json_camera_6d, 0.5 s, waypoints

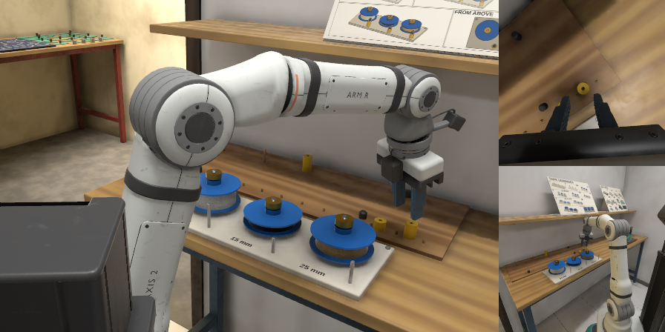R 283 71 818, 17 82 54, 41 44 -80, 36. Base. Camera 438, 3 -92 -38
{"arm": {"position": [0.283, 0.071, 0.818], "rotation": [0.897, -0.359, 0.257, 0.406, 0.441, -0.800], "gripper": 0.036}, "base": [0.000, 0.000, 0.000]}

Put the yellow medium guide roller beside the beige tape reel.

{"arm": {"position": [0.297, 0.077, 0.827], "rotation": [0.730, -0.492, 0.474, 0.656, 0.312, -0.687], "gripper": 0.036}, "base": [0.000, 0.000, 0.000]}
